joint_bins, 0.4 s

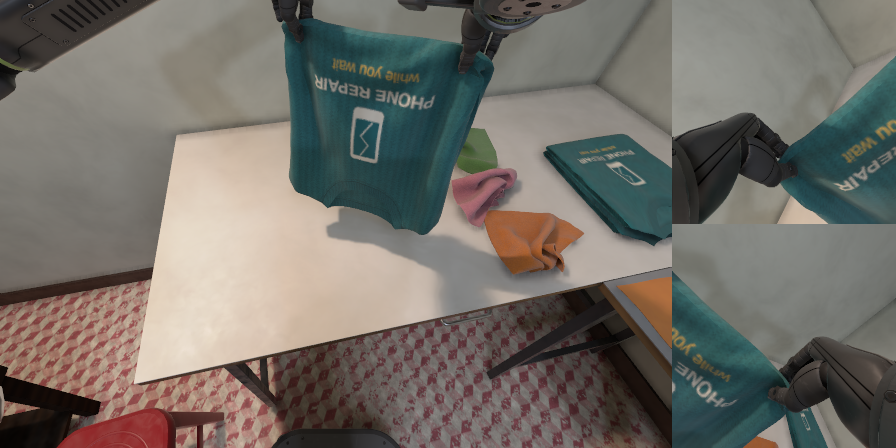R joints 153 33 -132 118 76 -69 97, 529 -163 1239, 32 -11 -94, 89 -29 34, 2, tips 14 26 104, 17 42 105, 2 40 106, -11 38 103, -24 74 92. L joints 104 33 -79 94 65 -64 45, 617 46 1240, 31 -13 -94, -87 36 -34, 3, tips 11 -27 105, 17 -43 106, 7 -42 106, -11 -41 103, -23 -40 92. Torso joints 747. Base. Head 0 52. Camera 130 0 1410, 62 0 -79, 0 -100 0

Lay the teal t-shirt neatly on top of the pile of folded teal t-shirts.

127 135 129 129 125 129 122 0 128 128 128 128 128 128 128 128 128 128 128 128 128 128 128 129 127 128 132 127 125 135 0 128 128 128 128 128 128 128 128 128 128 128 128 128 128 128 128 128 128 128 128 128
